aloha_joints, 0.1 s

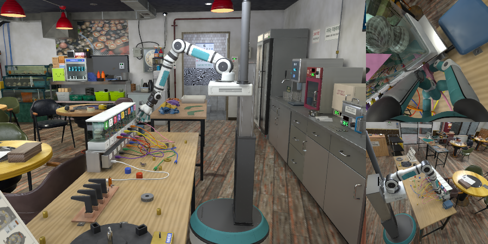R joints 10 60 98 133 17 42, 716 -58 970, 58 12 -80, -81 7 -58, 38, tips 0 28 100, 13 4 142, 16 22 108, -16 22 108, -13 4 142. Torso joints 919. Base. Camera 106 2040 1418, 12 -97 -21, -99 -12 -1
[0.172, 1.040, 1.705, 2.318, 0.299, 0.727, 0.24, 0.000, 0.028, 0.100, 0.013, 0.004, 0.142, 0.016, 0.022, 0.108, -0.016, 0.022, 0.108, -0.013, 0.004, 0.142, 0.919, 0.000, 0.000, 0.000]

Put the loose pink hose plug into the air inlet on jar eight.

[0.169, 1.046, 1.688, 2.307, 0.295, 0.740, 0.24, 0.000, 0.028, 0.100, -0.001, 0.000, 0.135, 0.015, 0.022, 0.109, -0.016, 0.022, 0.108, 0.001, 0.001, 0.135, 0.919, 0.000, 0.000, 0.000]
